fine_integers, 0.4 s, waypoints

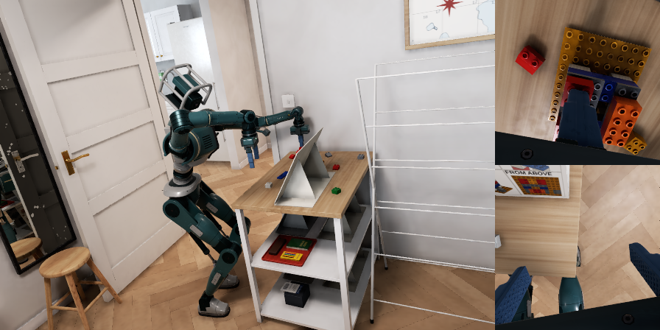R 408 -256 997, 0 0 -100, 0 -100 0, 110. L 567 391 851, 0 0 -100, 98 -20 0, 0. Base. Camera 784 -1794 1531, -24 91 -33, 97 20 -17
40798,-25553,99680,-31406,28,-40,11000,56748,39145,85069,24320,19876,-1,0,0,0,0

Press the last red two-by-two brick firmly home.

40929,-25477,99734,-31414,28,-23,11000,56741,39152,84980,24315,19852,-90,31,-4,-19,1
